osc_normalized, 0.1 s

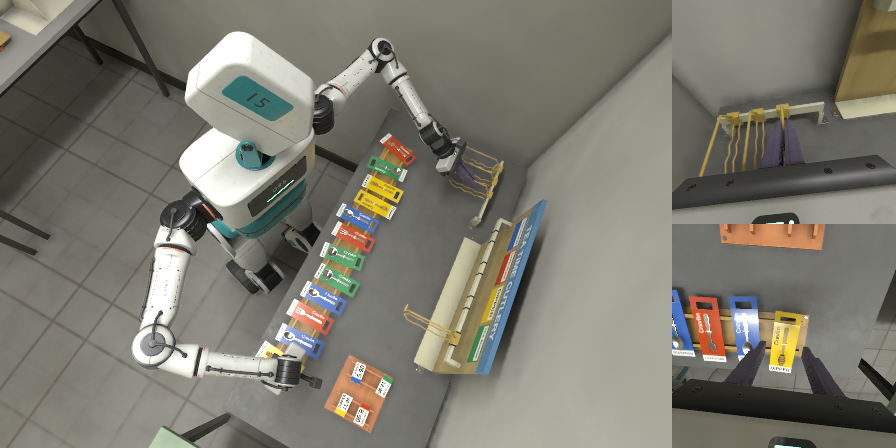R 463 -308 72, -14 -3 -99, 22 -98 0, 67. L 499 575 106, 78 24 -58, 29 -96 0, 4. Base. Camera 543 -257 1311, -21 29 -93, 71 70 5

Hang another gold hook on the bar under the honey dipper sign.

[0.000, 0.000, 0.000, 0.000, 0.000, 0.000, -0.04, -0.003, -0.008, 0.063, -0.001, 0.006, -0.001, 1.00, 0.000, 0.000, 0.000]
